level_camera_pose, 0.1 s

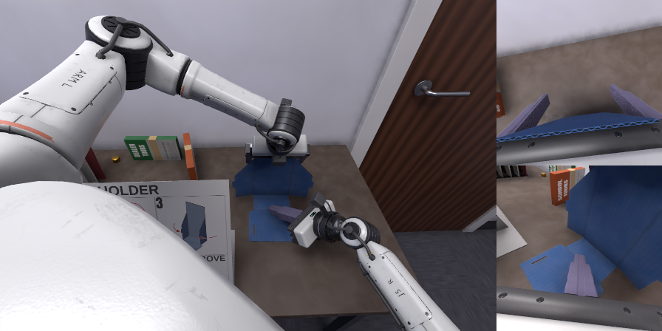R 77 565 379, -58 55 60, 72 0 69, 0. L 74 477 491, 0 87 50, 100 0 -1, 128. Base. Head 40 45. Camera 1343, 0 71 71, 100 0 0
R519641345442555560572500569000 L519619373500587550600500499128 B500500500 E500500

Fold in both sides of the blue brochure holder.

R520643344443557559572500570000 L518624369500592540600500499128
